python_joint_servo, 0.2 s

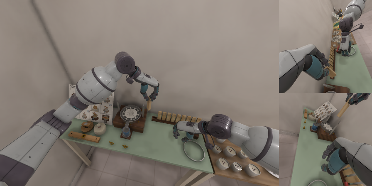R joints 50 69 -59 126 63 -47 2, 506 -215 132, 0 0 -100, 62 79 0, 19, tips 21 38 153, 34 78 155, 9 78 154. L joints 68 31 -42 115 72 -85 -4, 607 -2 357, 1 -4 -100, -37 93 -4, 3, tips 22 -46 152, 34 -69 154, 8 -68 154. Torso joints 534. Base. Head 6 38. Camera 157 9 743, 78 8 -62, 11 -99 0
right.servo_j([0.878, 1.210, -1.022, 2.202, 1.098, -0.817, 0.033])
right.gripper.move(0.019)
right.move_thumb(0.021, 0.038, 0.153)
right.move_index(0.034, 0.078, 0.155)
right.move_middle(0.009, 0.078, 0.154)
left.servo_j([1.186, 0.549, -0.741, 2.002, 1.256, -1.486, -0.069])
left.gripper.move(0.003)
left.move_thumb(0.022, -0.046, 0.152)
left.move_index(0.034, -0.069, 0.154)
left.move_middle(0.008, -0.068, 0.154)
torso.move(0.534)
base.move(0.000, 0.000, 0.000)
head.move(0.106, 0.667)

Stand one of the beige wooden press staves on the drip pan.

right.servo_j([0.879, 1.210, -1.022, 2.202, 1.099, -0.818, 0.033])
left.servo_j([1.199, 0.584, -0.723, 1.996, 1.110, -1.500, 0.151])
left.gripper.move(0.000)
left.move_thumb(0.023, -0.065, 0.146)
left.move_index(0.032, -0.060, 0.151)
left.move_middle(0.008, -0.059, 0.149)
